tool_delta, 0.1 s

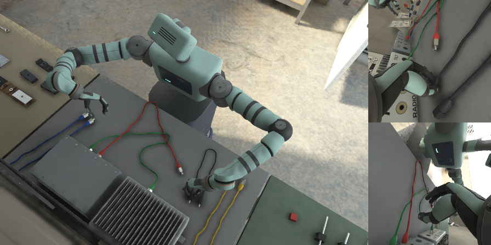R -280 986 645, 22 85 -47, 91 0 41, 34, tips 13 16 104, 20 63 106, 5 63 105. L 129 1126 354, -10 96 -28, 94 0 -34, 11, tips 13 -27 104, 20 -51 105, 5 -50 105. Base. Camera 1141, 7 85 53, 100 -9 0

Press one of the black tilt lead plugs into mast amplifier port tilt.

R500500500500500500499t500500500i500501500 L500500501500500500489t502485495i499507498m500508497 B500500500
